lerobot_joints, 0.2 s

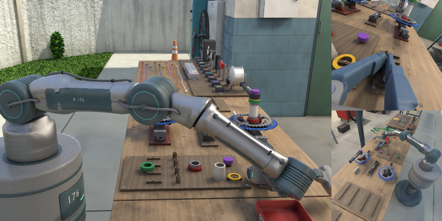R joints 6 79 40 58 97 54, 715 133 17, -27 87 -40, 95 30 0, 5. Torso joints 159. Base. Camera 680 -838 513, -24 92 -32, 97 26 0
{"j1.pos": 6.4, "j2.pos": 78.5, "j3.pos": 40.4, "j4.pos": 57.7, "j5.pos": 97.1, "j6.pos": 53.5, "grip.pos": 5, "t1.pos": 158.6, "forward.pos": 0.0, "left.pos": 0.0, "turn_left.pos": 0.0}

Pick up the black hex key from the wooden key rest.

{"j1.pos": 6.4, "j2.pos": 78.5, "j3.pos": 40.4, "j4.pos": 57.7, "j5.pos": 97.1, "j6.pos": 53.6, "grip.pos": 0, "t1.pos": 158.6, "forward.pos": 0.0, "left.pos": 0.0, "turn_left.pos": 0.0}
